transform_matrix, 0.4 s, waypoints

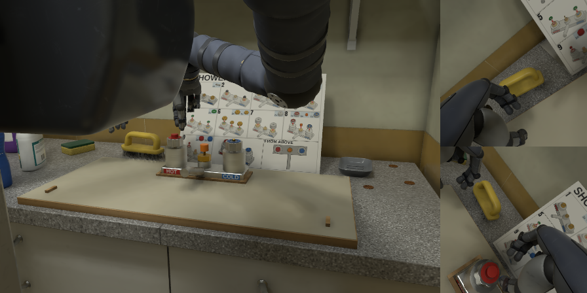R 629 70 149, -1 0 -100, 92 38 0, 31, tips 15 24 125, 24 70 125, 6 70 125, -10 40 66, -22 39 59. L 641 269 132, 0 0 -100, -100 4 0, 31, tips 15 -24 125, 24 -70 125, 6 -70 126, -10 -40 66, -21 -39 59. Camera -262 -254 335, 94 23 -26, 23 -97 -1
right matrix: -0.384 0.923 -0.006 0.629 0.923 0.384 0.003 0.070 0.005 -0.004 -1.000 0.149; gripper: 0.031; thumb: 0.015 0.024 0.125; index: 0.024 0.070 0.125; middle: 0.006 0.070 0.125; ring: -0.010 0.040 0.066; little: -0.022 0.039 0.059
left matrix: -0.043 -0.999 -0.001 0.641 -0.999 0.043 -0.001 0.269 0.001 0.001 -1.000 0.132; gripper: 0.031; thumb: 0.015 -0.024 0.125; index: 0.024 -0.070 0.125; middle: 0.006 -0.070 0.126; ring: -0.010 -0.040 0.066; little: -0.021 -0.039 0.059

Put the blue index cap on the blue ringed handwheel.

right matrix: -0.253 0.967 -0.007 0.622 0.967 0.253 0.004 -0.020 0.005 -0.006 -1.000 0.155; index: 0.024 0.071 0.125; little: -0.021 0.039 0.060
left matrix: -0.290 -0.957 0.001 0.644 -0.957 0.290 0.000 0.237 0.000 -0.001 -1.000 0.205; ring: -0.010 -0.040 0.065
